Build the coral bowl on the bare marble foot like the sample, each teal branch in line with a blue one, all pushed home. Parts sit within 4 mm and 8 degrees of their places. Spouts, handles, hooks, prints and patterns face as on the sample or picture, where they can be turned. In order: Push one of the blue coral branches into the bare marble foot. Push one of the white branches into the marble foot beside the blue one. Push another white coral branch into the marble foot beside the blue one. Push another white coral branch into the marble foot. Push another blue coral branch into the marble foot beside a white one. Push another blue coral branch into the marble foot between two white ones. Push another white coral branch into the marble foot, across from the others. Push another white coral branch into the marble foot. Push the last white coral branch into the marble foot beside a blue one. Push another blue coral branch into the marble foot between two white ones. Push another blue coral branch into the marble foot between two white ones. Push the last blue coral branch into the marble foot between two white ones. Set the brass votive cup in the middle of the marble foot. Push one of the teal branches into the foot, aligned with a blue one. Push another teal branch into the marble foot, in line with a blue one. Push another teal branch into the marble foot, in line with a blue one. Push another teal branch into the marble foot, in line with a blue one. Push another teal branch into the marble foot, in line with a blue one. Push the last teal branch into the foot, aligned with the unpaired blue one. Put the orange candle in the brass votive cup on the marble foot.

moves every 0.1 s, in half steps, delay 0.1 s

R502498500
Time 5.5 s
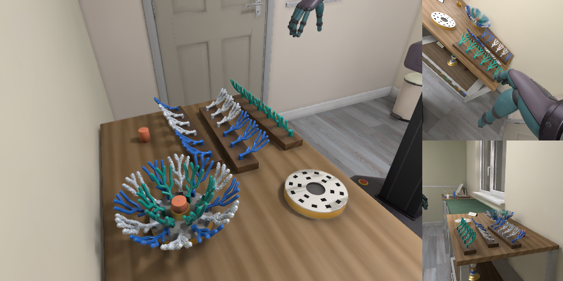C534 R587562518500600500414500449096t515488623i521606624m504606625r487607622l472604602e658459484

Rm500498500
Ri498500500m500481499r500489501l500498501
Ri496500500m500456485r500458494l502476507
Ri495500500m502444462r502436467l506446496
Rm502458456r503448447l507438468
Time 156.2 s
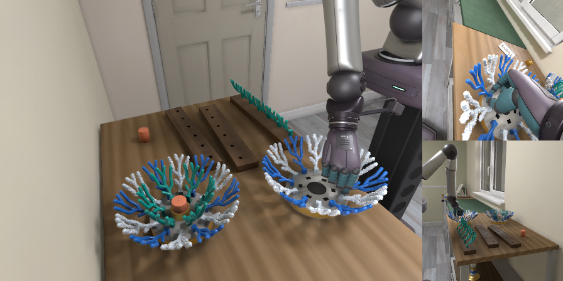C534 R569615367505600497470498405000t515536623i516555625m507545563r490543556l478542551e562484430

hold
R504514506
R502498506t502518494i503482493
R502496506t501506498i501494498
R502496504t500499500i500501500
Rt500497500i500502500
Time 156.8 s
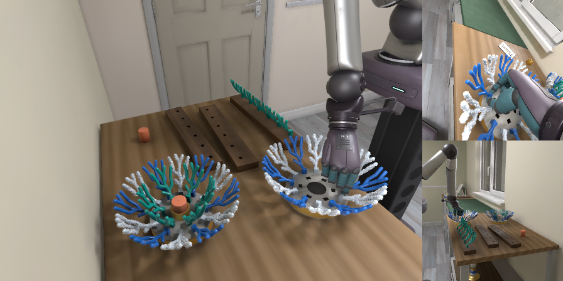C534 R570615367506600498470500405001t515535623i516557625m507545563r490543556l478542551e563484431

hold
hold
Ri500500499
hold
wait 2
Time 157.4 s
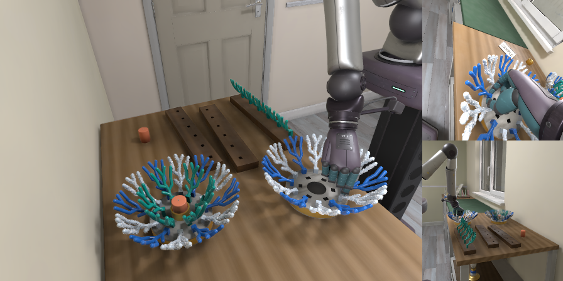C534 R570615367506600498470500405004t515533623i516559624m507545563r490543556l478542551e563483430

R502490502
R500480502
R494460496500502500500
R486440488500504500500t500493500i499508500m500500502r500499502l500499501
R469418473500510498500t500480501i499521501m500498504r500498504l500499503
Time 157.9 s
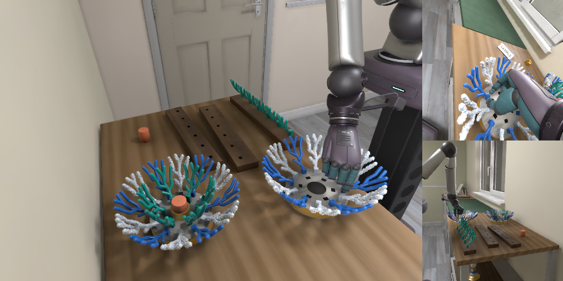C534 R569610366506600498469500405006t515532623i516560624m507545563r490543556l478542551e566479432

R453406457500518498500t500479501i499523501m500499508r500499503l501497504
R430408438498526496500r500499506l500499504
R412420418496536494500t500493500m499500506
R393444403496544492500m499500504l500500502
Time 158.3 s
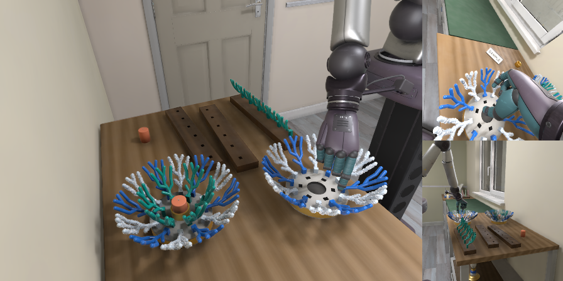C534 R559597358507600497458500409037t514512624i515583625m507544571r490541562l478540555e575471432

R383464393494552492500i500501500r500500502l501500502
R377482387494556492500r500500502
R375490385492560492500m500500501l500500502
R373496385490566492500r500500502l500500502
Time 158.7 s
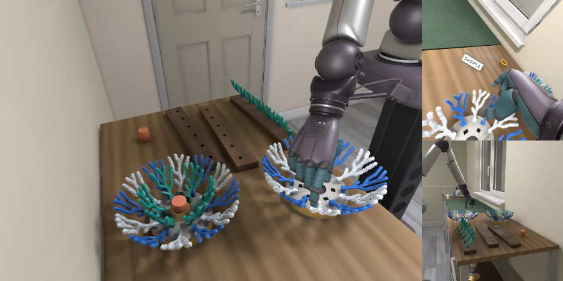C534 R540593340511599492434501425038t515511624i515583625m506544574r490541565l478540558e579473415

R373498385490570494500t500499500r500499501
R375504387490570496500
R381512389490566498500l501499501
R387522395490556500500
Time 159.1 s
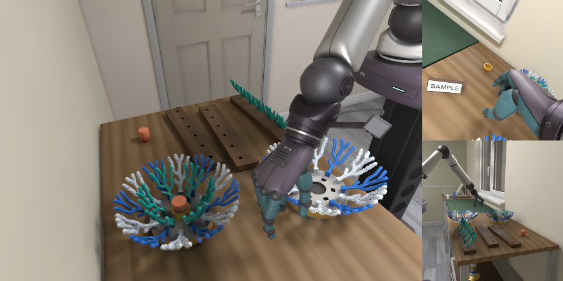C534 R521594322511598482411502454039t515510624i515583625m506544574r490540566l478540559e587483390

R395536403492544502500
R401548409494534502500
R408558415494526502500
R418558424496520502500
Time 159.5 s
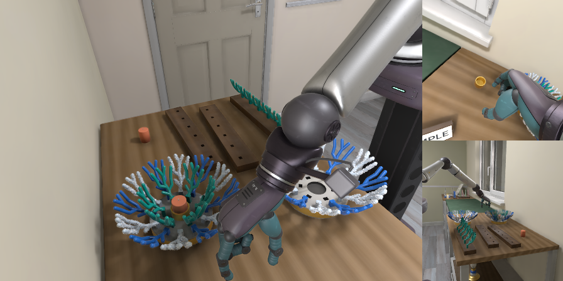C534 R504600307507597477403501474039t515510624i515583625m506544574r490540566l479539560e588504373

R428554434496516502500
R445544452498512502500
R461534467498508500500
R478520483
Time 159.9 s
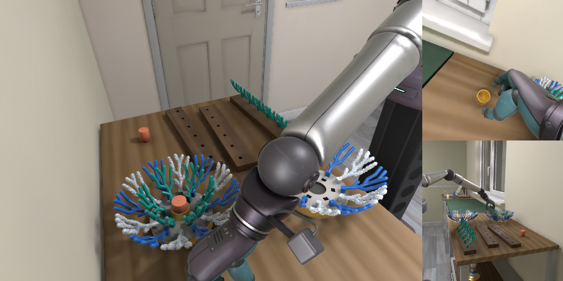C534 R494607297505597475402500482039t515510624i515583625m506544574r490540566l479539560e583524368

hold
hold
hold
hold
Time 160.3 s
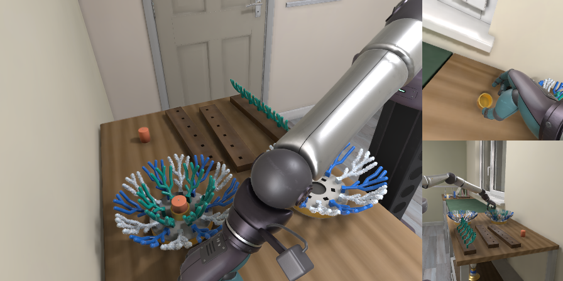C534 R493608296505597475402500482039t515510624i515583625m506544574r490540566l479539560e582527369

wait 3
R502496504
R502496506
hold
hold
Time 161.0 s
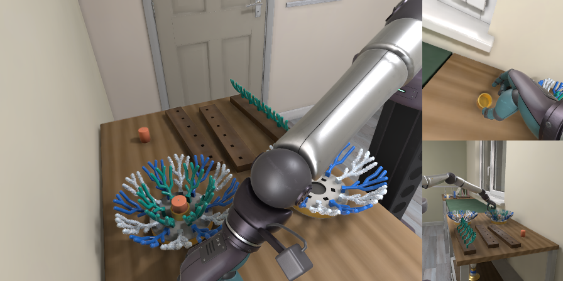C534 R493608296505597475402500482039t515510624i515583625m506544574r490540566l479539560e582527369

hold
R502504502
R502512500
R504526500
R504538498
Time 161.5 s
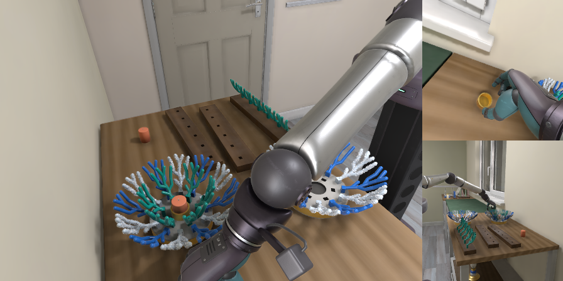C534 R493610296505597475402500482039t515510624i515583625m506544574r490540566l479539560e582528369

R504544500
R504544500t500505500i500495500
R504534502
R504524502i500495500
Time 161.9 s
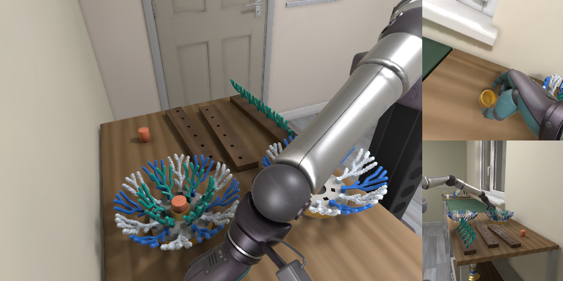C534 R493616296505597475402500482036t515512624i515581625m506544574r490540566l479539560e581534368

R502512502t500504500i500495500
Rt500504500i500495500
Ri500495500
Rt500504500i500495500
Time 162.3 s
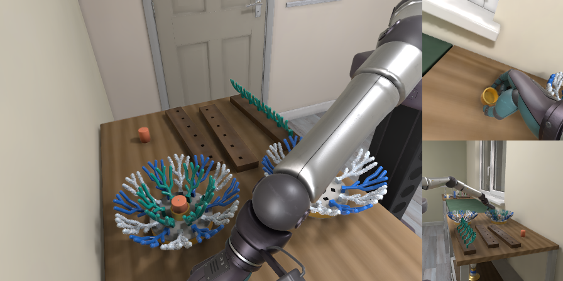C534 R493619295505597475402500482028t515517624i515575625m506544574r490540566l479539560e581535368

Rt500504500i500495500
Rt501500500i500499500
Rt501505499i501494499m500500499r500500499l500500499
R502492502t501511498i501489497m500500497r500500497l500500497
R502484504t501515498i502486497
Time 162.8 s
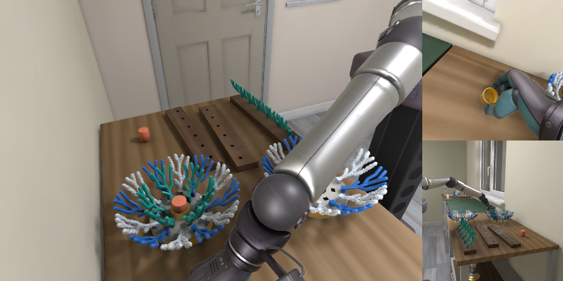C534 R493619295505597475402500482025t515518624i515573625m506544574r490540566l479539559e581535368

R506464508m500500497r500500497l501500497
R512446516t501515497i501486497m500500497r500500497l501501497
R525424531500496500500m500500497r500500497
R541408551500492500500t501514497m500500497r500500497l500500498
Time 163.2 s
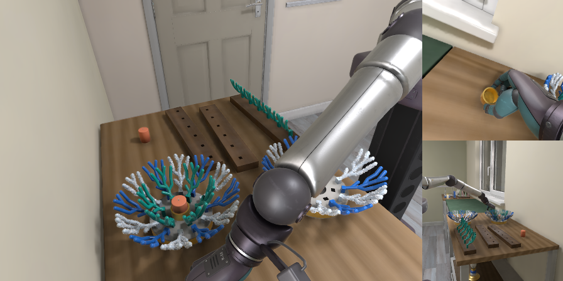C534 R494614297505597475402500482024t515519624i515572625m506544570r490540562l479540555e583527368

R558394572500488500500m500500497r500500497l500500498
R575388590500486500500
R587392604500482500500m500500497r500501498l500501498
R597404611500478500500
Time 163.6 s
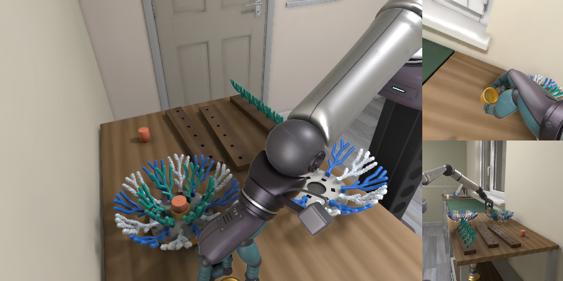C534 R502598307506597475403500477024t515519624i515572625m506544566r491540559l479540553e589499375

R601426621500474498500
R608448627502468498500m500501498r499501499l500501499
R610470633502464498500
R614486635500460500500
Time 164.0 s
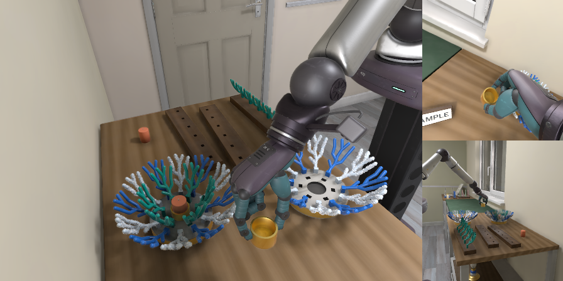C534 R518587326509597476407500464024t515519624i515572625m506544564r490541557l479541552e588477396

R612504633500462500500r500501499
R605518625500464500500
R597538615500470500500
R587556606500476500500
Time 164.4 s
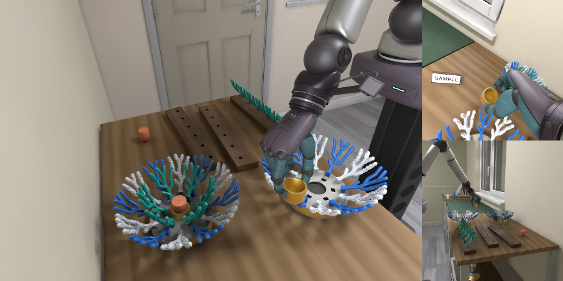C534 R535588346514597479416500446024t515519624i515572625m506545563r490542556l478541551e581469421

R581572598498484500500t500514497r500502499
R577578590498488498500
R570578582498490498500
R562570572500492498500
